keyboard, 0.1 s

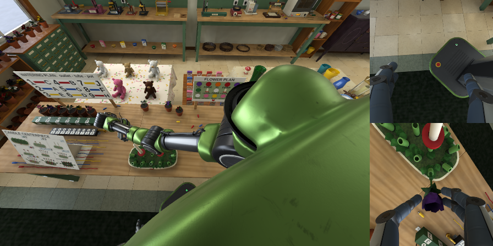R -386 788 380, 2 99 -16, -62 -12 -78, 37, tips 0 -28 145, 12 27 147, -12 27 146. L -245 1104 -152, 6 89 45, 98 3 -17, 126, tips 0 75 145, 12 -74 147, -12 -74 147. Base. Head -42 57. Camera 1810, 1 85 53, 100 -1 0

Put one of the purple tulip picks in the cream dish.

R> thumb 0 -10 3 index 0 9 2 middle 0 8 2
